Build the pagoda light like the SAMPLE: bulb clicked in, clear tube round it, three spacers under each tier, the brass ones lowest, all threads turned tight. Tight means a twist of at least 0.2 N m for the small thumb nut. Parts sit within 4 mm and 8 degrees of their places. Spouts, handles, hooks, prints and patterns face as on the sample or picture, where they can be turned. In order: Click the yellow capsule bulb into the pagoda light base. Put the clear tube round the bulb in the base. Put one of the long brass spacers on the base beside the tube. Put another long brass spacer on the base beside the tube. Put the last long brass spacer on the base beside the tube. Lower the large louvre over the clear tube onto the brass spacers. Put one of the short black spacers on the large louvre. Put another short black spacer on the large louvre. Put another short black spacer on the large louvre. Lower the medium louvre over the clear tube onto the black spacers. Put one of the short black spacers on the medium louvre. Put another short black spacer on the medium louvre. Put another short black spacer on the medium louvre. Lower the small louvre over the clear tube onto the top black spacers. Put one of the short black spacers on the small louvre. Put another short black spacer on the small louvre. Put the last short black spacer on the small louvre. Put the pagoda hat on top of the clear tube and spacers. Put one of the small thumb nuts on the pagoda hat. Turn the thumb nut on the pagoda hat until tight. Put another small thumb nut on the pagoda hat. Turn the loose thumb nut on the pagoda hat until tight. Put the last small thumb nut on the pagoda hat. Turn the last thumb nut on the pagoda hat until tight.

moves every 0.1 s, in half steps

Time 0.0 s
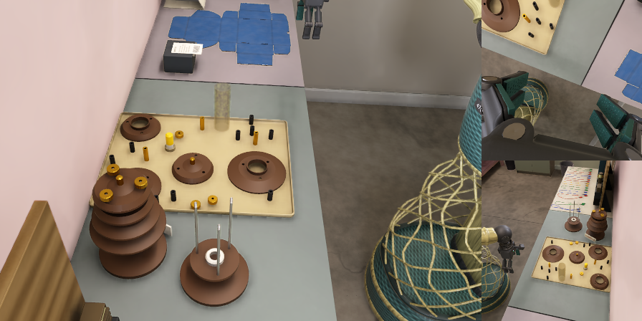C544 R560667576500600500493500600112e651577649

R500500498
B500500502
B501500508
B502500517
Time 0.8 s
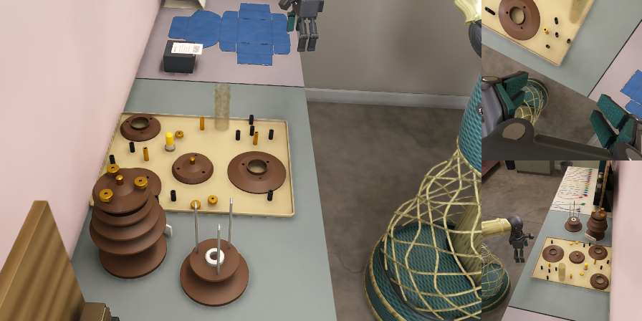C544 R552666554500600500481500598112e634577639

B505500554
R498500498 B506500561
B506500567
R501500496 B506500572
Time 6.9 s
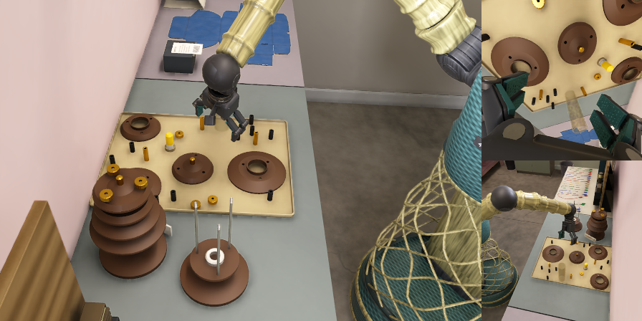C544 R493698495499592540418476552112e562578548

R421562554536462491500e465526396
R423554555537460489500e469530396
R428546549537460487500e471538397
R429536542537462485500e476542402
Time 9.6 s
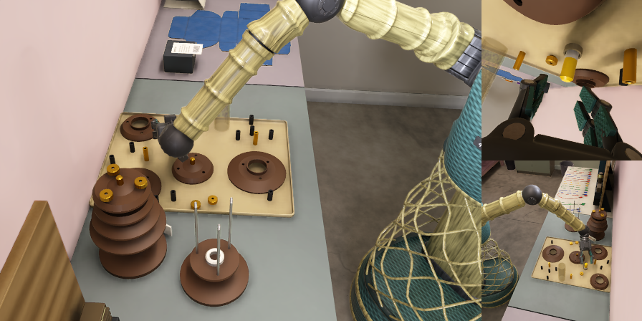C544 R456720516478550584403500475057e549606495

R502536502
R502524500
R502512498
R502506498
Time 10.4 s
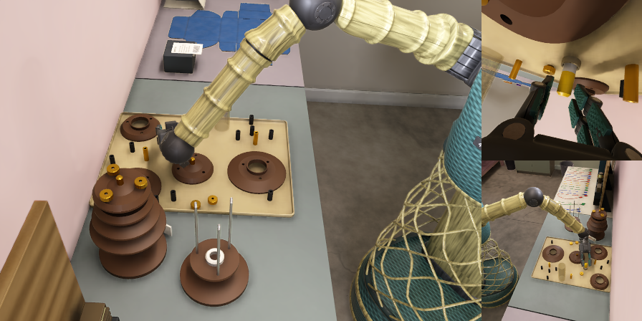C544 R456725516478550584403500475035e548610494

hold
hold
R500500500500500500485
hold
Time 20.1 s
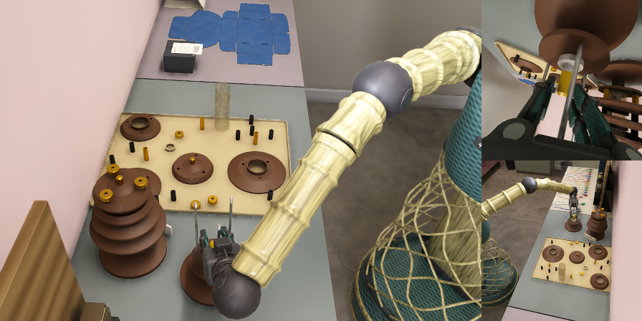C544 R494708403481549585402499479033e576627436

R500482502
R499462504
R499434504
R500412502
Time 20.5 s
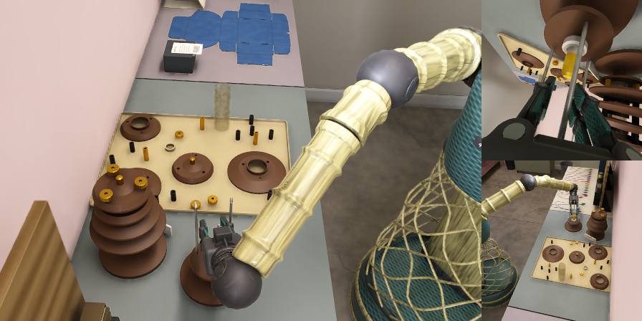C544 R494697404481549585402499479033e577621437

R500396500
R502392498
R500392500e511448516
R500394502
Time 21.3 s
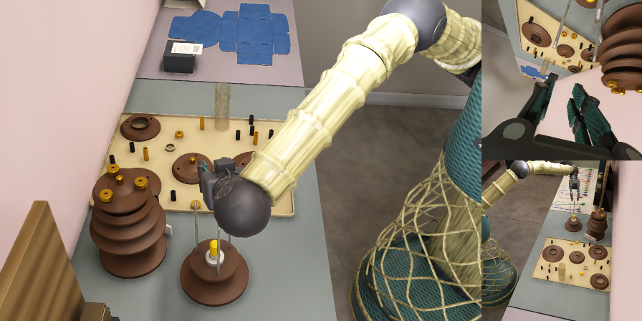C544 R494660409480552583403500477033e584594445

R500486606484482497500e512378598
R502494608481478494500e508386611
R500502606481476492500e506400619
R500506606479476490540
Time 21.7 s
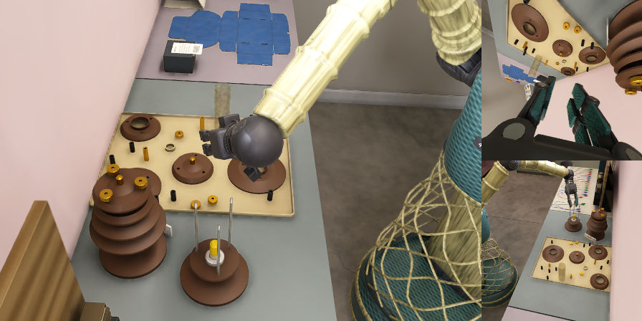C544 R494659435468563570409500459033e586569468

R501508604480474488500
R501508604480474488500
R502510600480474486500e497450646
R502512598480472486500e493464655
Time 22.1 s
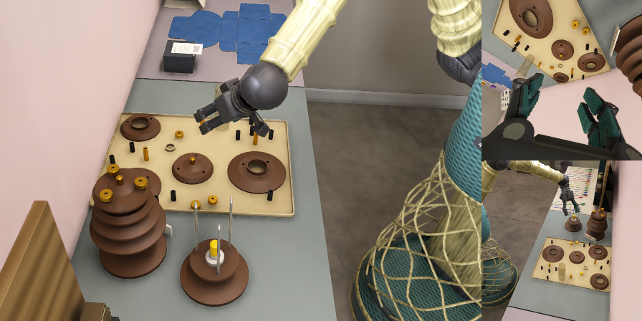C544 R494661457462576552419500441073e587555498

R502514598481472484500
R502514596481474482500
R501514592483474483500
R501516594483472483500
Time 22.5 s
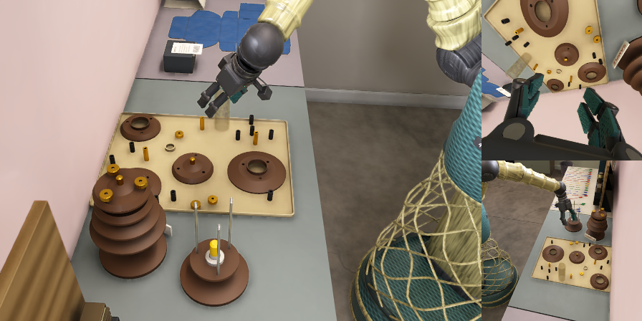C544 R495664478463587533434500425073e586552531

R501518594485472481500e492528659
R502520596485472481500e492540659
R502522596488474479500e498550650
R503522594490474480500e502558643
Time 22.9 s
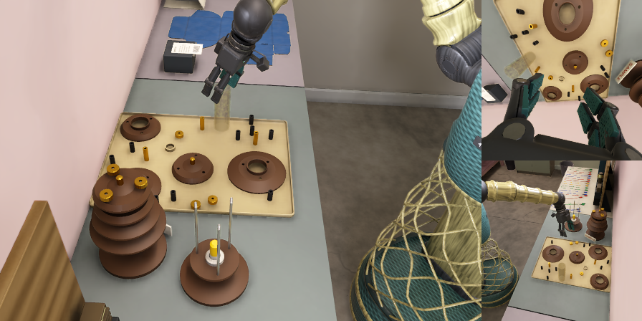C544 R495669499471594517451500413073e585560565

R502524596490472480500
R503528600490472478500
R503534602492474478500
R502536600494476478500e508578599
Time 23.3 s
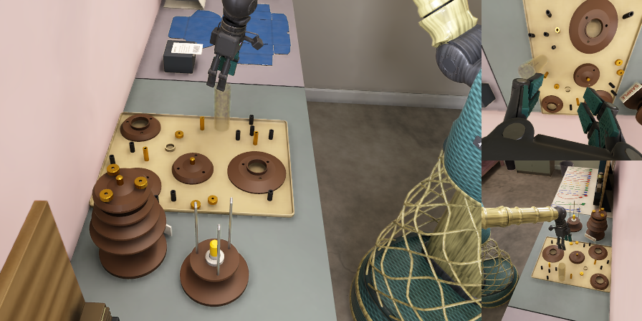C544 R495676521484599504470500404073e586576593

R504540596496476479500e508578587
R504546596497478481500e508572575
R502552586499480484500e503564558
R503558570501484486500
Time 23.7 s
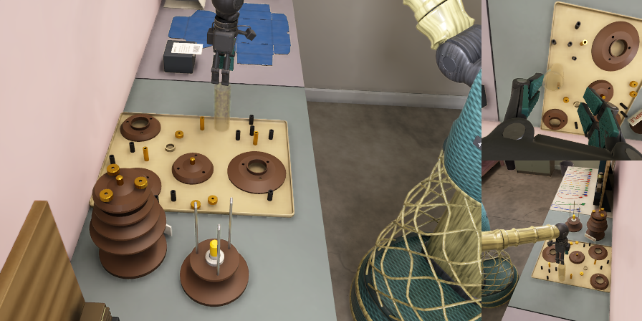C544 R496687541498600500487499401073e588592610

R502550543501490492500
R501532518
R501514504
R503504496
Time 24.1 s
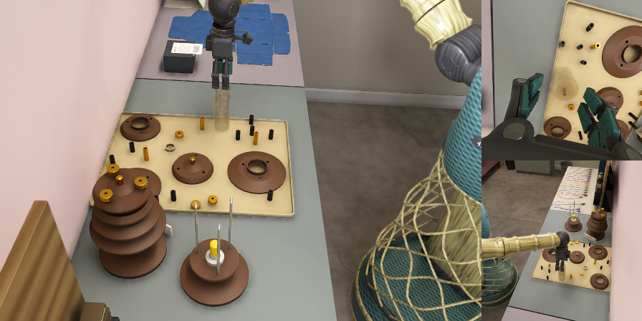C544 R496694546500600500489500401073e587597613

hold
R503498496500500500500
hold
hold
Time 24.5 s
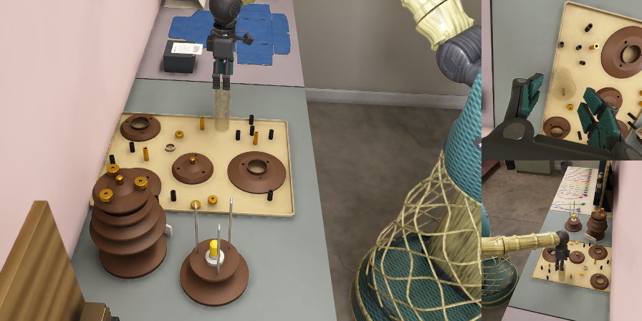C544 R496694545500600500490500401073e587597613

hold
hold
hold
R501498496
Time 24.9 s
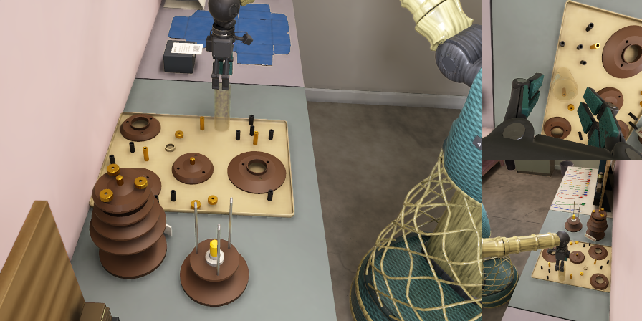C544 R496694545500600500489500401073e587598613

hold
hold
hold
R502500502
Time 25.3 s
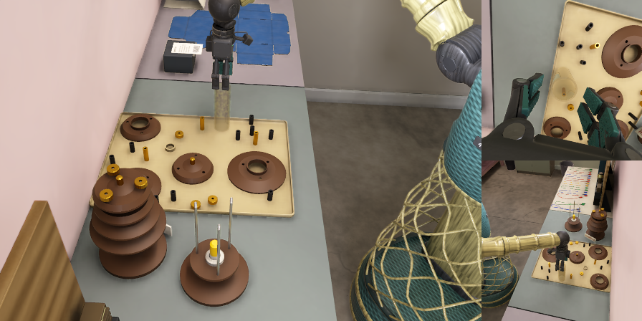C544 R496694545500600500489500401073e587598613

R502504498
R501510494
R500524492
R499540494e486518499
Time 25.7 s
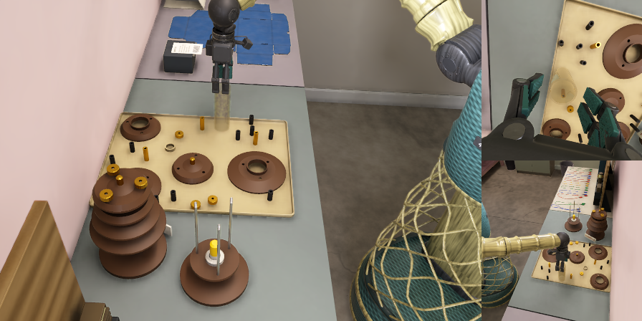C544 R496698544500600500490500401073e586598613

R501540496
R502530498
R502514498498500500486
R503506496
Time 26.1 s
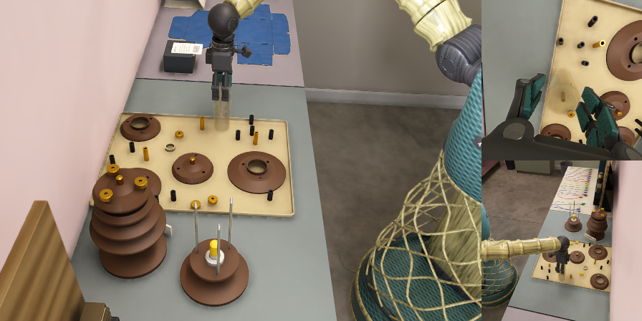C544 R496704544500600499489500401059e584601613

hold
hold
R500498500500500500488
hold
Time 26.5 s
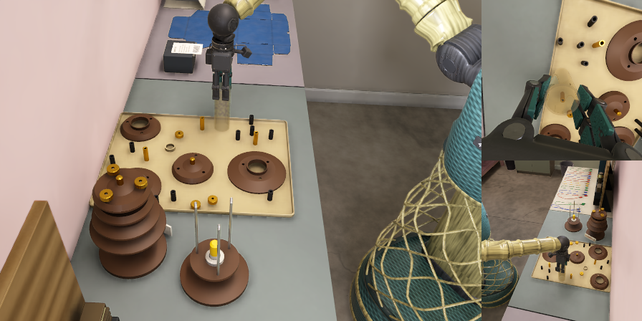C544 R496704544500600499489499401050e584601613

hold
hold
R502500498500500500497
R502500498500500500497
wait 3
R500484500
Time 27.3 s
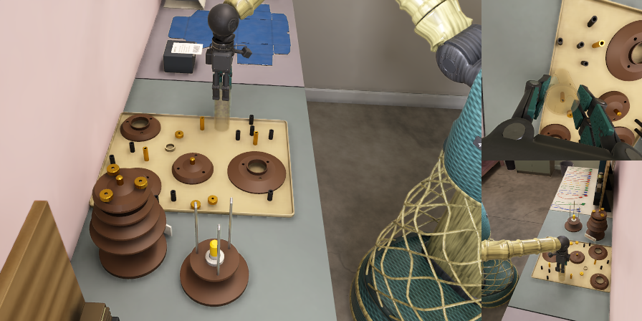C544 R496704544501600499489500401050e584601613

R501464496
R501436484500500500497
R502414470502498500497e509466485
R502406447502496500497
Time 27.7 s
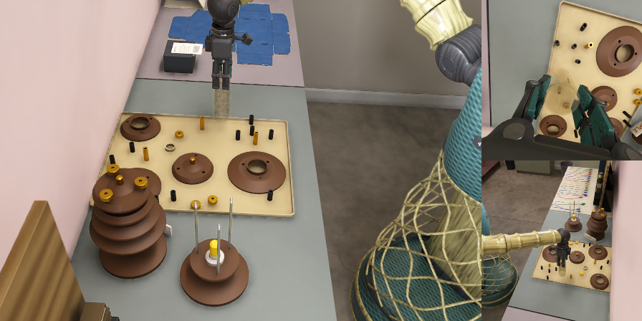C544 R496690540500600500490500400050e586596611

R501414431500496500500
R499422418500494500500
R500430413500494500500
R501436411500494500497
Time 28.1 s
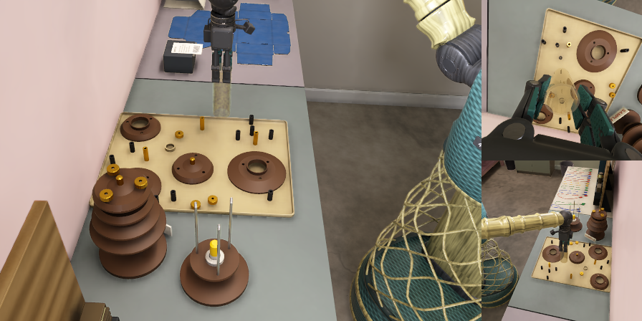C544 R496673522500600500495500400050e583585600

R501442411500494500497e481466441
R499446408498494500497
R498448404498494502497
R500450400500494502497
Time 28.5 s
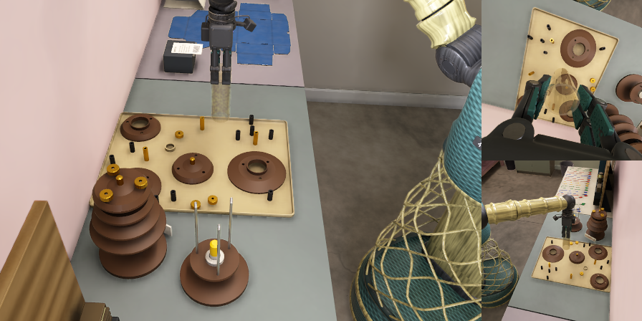C544 R495662502500600500499500400050e579577586

R503452399500492500497
R501456398500492500497
R498460400500494500497
R499460398498494500497
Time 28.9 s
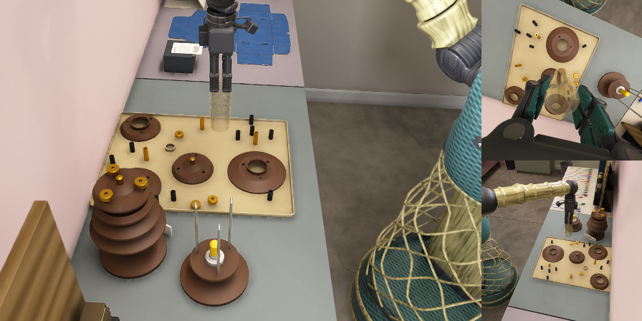C544 R495652480501600501504501400050e575570568

R501460398498492502497e481488427
R501462398500492502497
R499466398500494500497
R499468396500494500497
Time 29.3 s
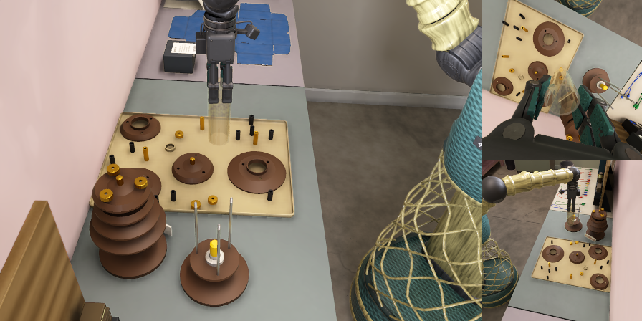C544 R495644458500600501510501400050e572567550

R500470394498492500497
R501470396498492502497
R501472396500494502497
R500474394500496502497
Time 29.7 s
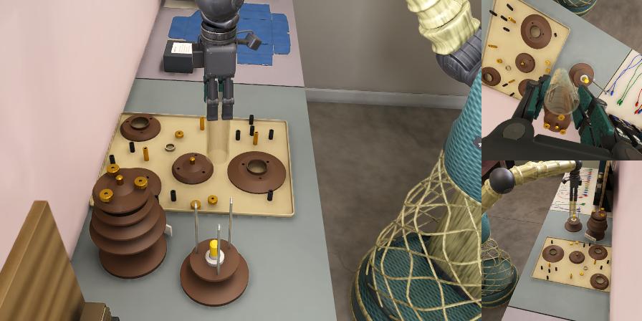C544 R495639438500600500514500401050e570567530

R500478392500494500497
R500482394500494500497
R500486394
R500498402498498502497e491528417
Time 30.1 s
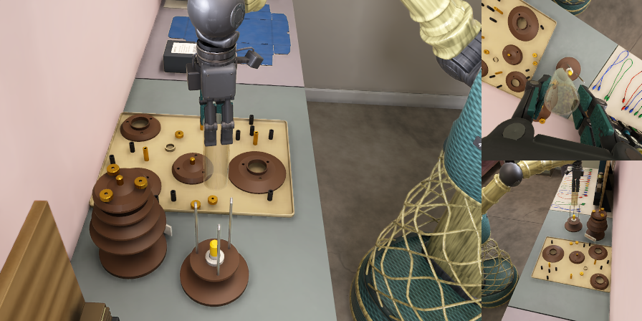C544 R494634412500600501518501402050e568570508

R502518415500496502497
R499552451500498500497
R499584484498500500497
R500602502
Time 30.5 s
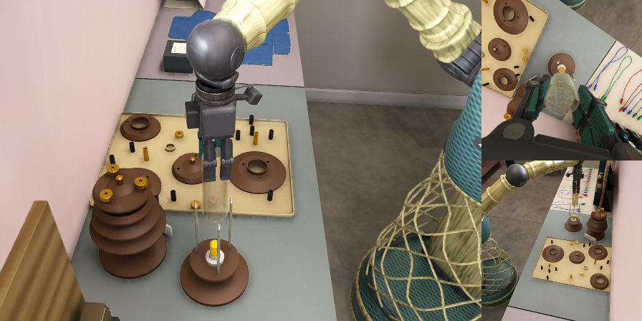C544 R494648402500600500519500402050e566577498

R501606506
R502604502
R502596500
R502570502500500500497
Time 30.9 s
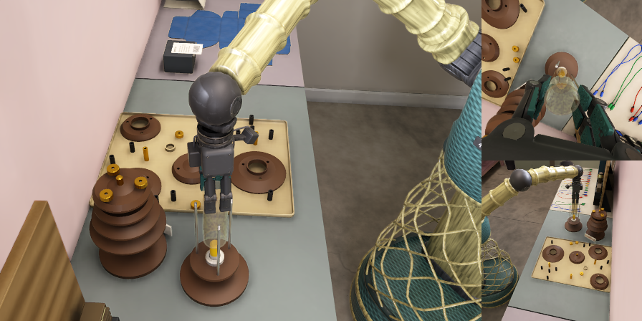C544 R494670403500600500519500402050e561582498

R500540502500500500497
R502518500500500502497
R502506498
hold
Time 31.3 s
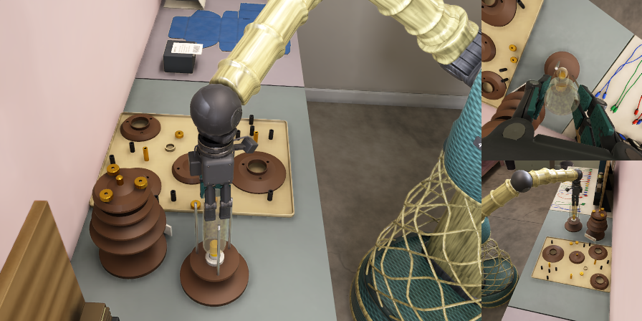C544 R494674403500600500519500402050e560584498

hold
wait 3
R502496498
hold
hold
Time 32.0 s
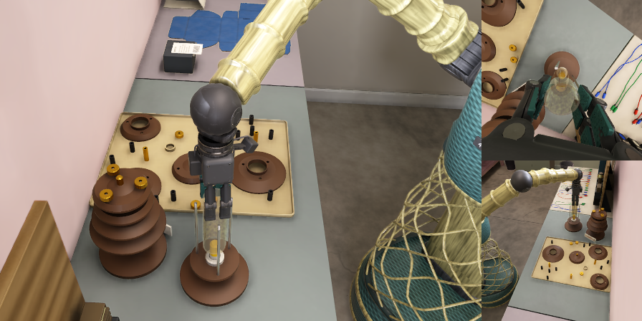C544 R494673403500600500519500402050e560584498

hold
R500504500
R500512498500500498500
R500524498e490516500
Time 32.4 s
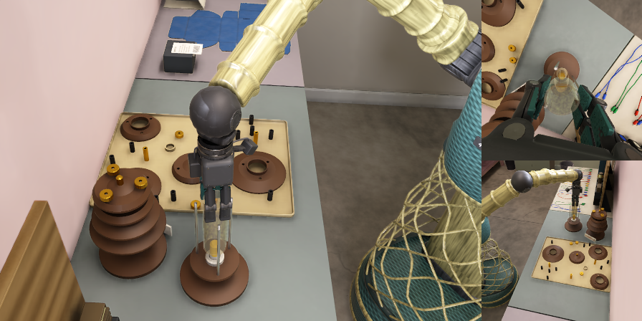C544 R494675402500600500519500402050e560585497

R500534498e487518502
R502538500
R502536500
R500526500
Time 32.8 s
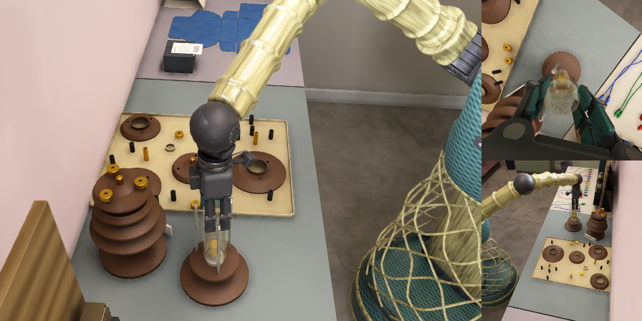C544 R494683402501600500519500402050e557588497

R500516500
R502512500
R502512500
hold
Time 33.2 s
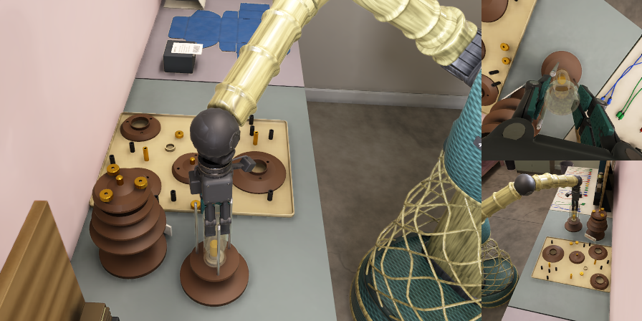C544 R494686403500600500519500402050e557589497

hold
hold
R502500498500500500511
hold
